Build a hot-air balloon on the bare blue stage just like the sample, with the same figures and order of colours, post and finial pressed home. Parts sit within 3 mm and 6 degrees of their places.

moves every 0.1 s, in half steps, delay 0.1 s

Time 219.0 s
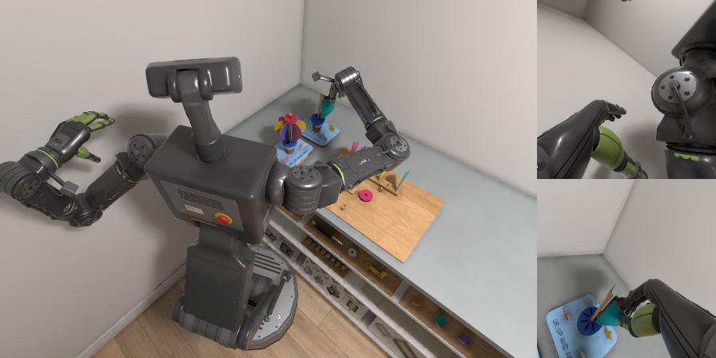C553 R557678485490599510521492597000t515539625i523555626m507554626r490541563l479540557e582649385 L379627384509571570460567438096t515512623i521394624m504394625r487393622l472396602e347677358

R504498512500466500500
R502498512500466500500
R502498512500472500500
R499500510500478500500
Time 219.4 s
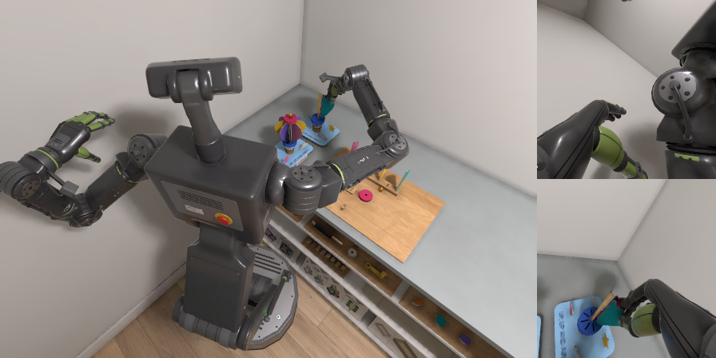C553 R557677487488599508496491600000t515539625i523555626m507554626r490541563l479540557e581648387 L379627384509571570460567438096t515512623i521394624m504394625r487393622l472396602e347677358

R501500504502488500500
hold
R502498498500500500500
hold
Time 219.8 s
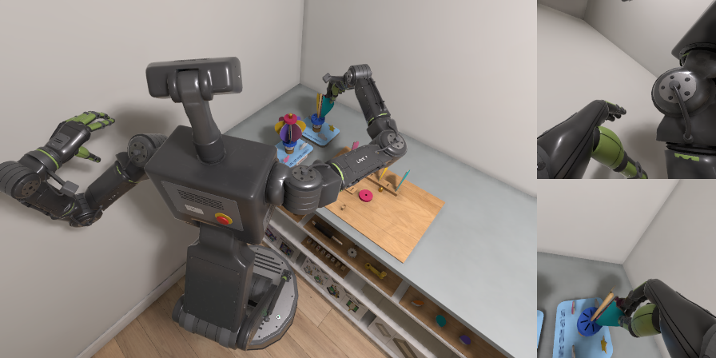C553 R557678488487599508488491599000t515539625i523555626m507554626r490541563l479540557e580648388 L379627384509571570460567438096t515512623i521394624m504394625r487393622l472396602e347677358

hold
R500500500
Rt500503499i500499499
Rt500501500i500499500m500499500
Rt500499500i500501500m500501500
Rt500497500i500503500m500503500
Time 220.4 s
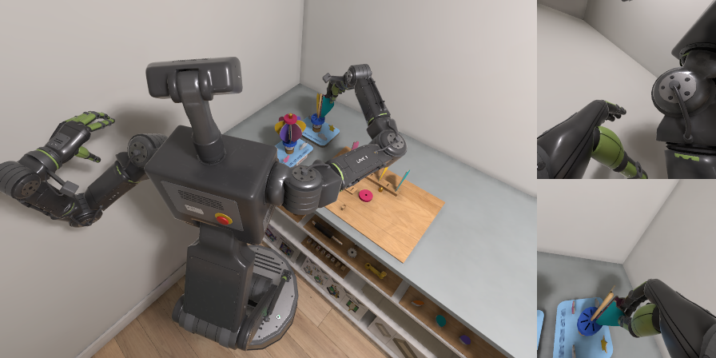C553 R557678488487599507488491599001t515539625i524555625m507554626r490541563l479540557e580648388 L379627384509571570460567438096t515512623i521394624m504394625r487393622l472396602e347677358

Rt500495500i500505500m500506500
Rm500505500r500500502l500500501
Rt500497500i500502500l500500502
Rr500500502
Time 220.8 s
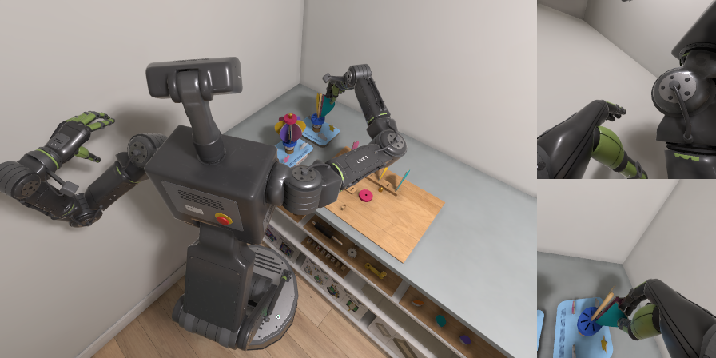C553 R557678488487599507488491599010t515535625i524560626m507559626r490541563l479540557e580648388 L379627384509571570460567438096t515512623i521394624m504394625r487393622l472396602e347677358

Rr500500502
Rl500500501
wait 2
R504474497
R507448493l501499500
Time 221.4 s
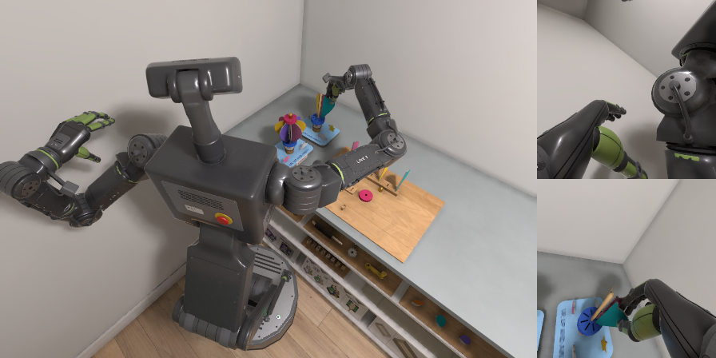C553 R557677488487599507488491599012t515534625i524560625m507560626r490541566l478540559e580648388 L379627384509571570460567438096t515512623i521394624m504394625r487393622l472396602e347677358

R515438480498494500500
R525450462498486500500
R536482439496478503500
R543516419494470503500
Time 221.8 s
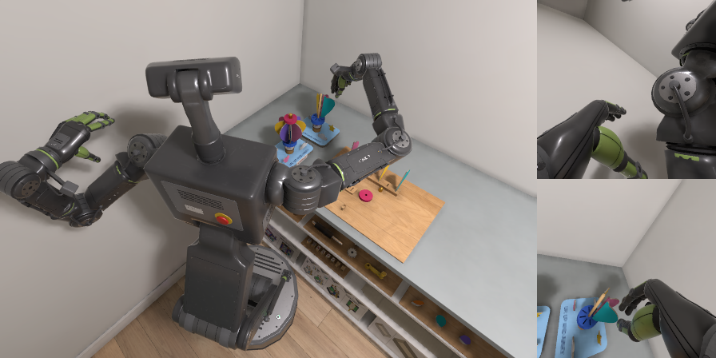C553 R561666483487599506482492598012t515534625i524560625m507560626r490541566l479539559e582644387 L379627384509571570460567437096t515512623i521394624m504394625r487393622l472396602e347677358

R546530411494466503500
R546532411494464503500 L502498500
R544534411492464503500
R544532411492464503500e517504447
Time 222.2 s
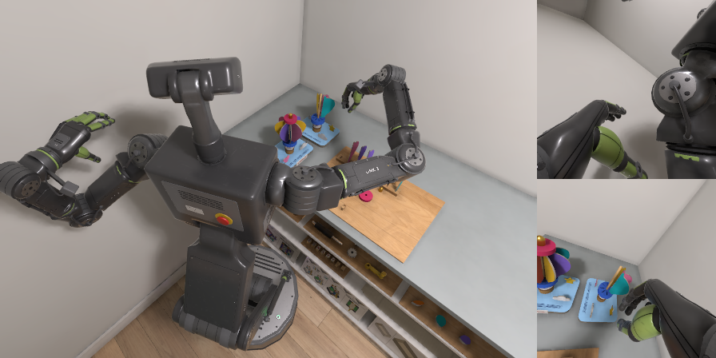C553 R571672463484599498458495591012t515534625i524560625m507560626r490541566l479539559e588647374 L379627384509571570460567438096t515512623i521394624m504394625r487393622l472396602e347677358

R544532411494464501500
R545534413494466501500
R541536418492466501500
R536542426492470501500
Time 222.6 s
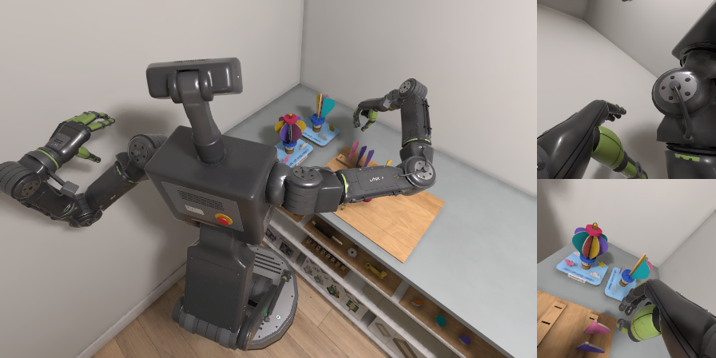C553 R581679444485598490436498577012t515534625i524560625m507560626r490541566l479539559e591648363 L379627384509571570460567438096t515512623i521394624m504394625r487393622l472396602e346677358

R524552454494480501500
R509560481
R501554496
R500540500
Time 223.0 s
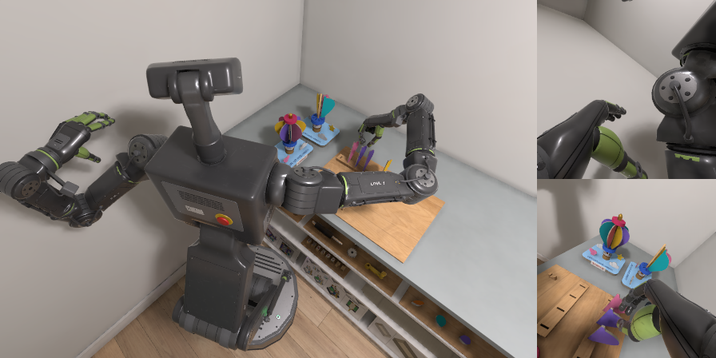C553 R585691435486598485427500569012t515534625i524560625m507560626r490541566l479539559e592651358 L379627384509571570460567438096t515512623i521394624m504394625r487393622l472396602e346677358

R500522502
hold
hold
R498498502
hold
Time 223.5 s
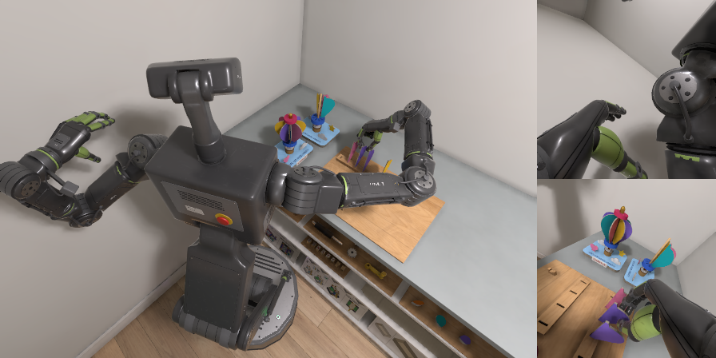C553 R586695435486598485428500569012t515534625i524560625m507560626r490541566l479539559e591653358 L379627384509571570460567438096t515512623i521394624m504394625r487393622l472396602e346677358

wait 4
R498498502
hold
hold
hold
Rt500506500i500495500m500494500
hold
